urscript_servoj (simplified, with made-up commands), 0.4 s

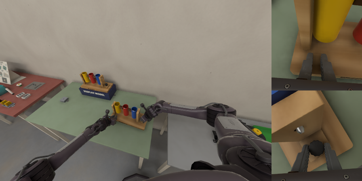R joints 51 49 -84 86 -38 -22 -99, 530 -207 64, 35 18 -92, 48 -88 1, 29. L joints 39 19 -73 54 -7 -8 -128, 638 29 38, 63 -45 -63, -59 -81 0, 14. Torso joints 881. Base. Camera 136 -25 799, 71 -21 -68, -28 -96 0
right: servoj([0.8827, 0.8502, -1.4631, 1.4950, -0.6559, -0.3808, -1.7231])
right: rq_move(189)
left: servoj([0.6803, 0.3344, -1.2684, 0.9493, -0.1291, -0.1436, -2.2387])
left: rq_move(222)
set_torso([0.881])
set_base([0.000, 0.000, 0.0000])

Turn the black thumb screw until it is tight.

right: servoj([0.8274, 0.8126, -1.3987, 1.5267, -0.6842, -0.5814, -1.3944])
right: rq_move(154)
left: servoj([0.6814, 0.3257, -1.2716, 0.9306, -0.1382, -0.1433, -2.2381])
set_base([0.000, 0.000, -0.0003])
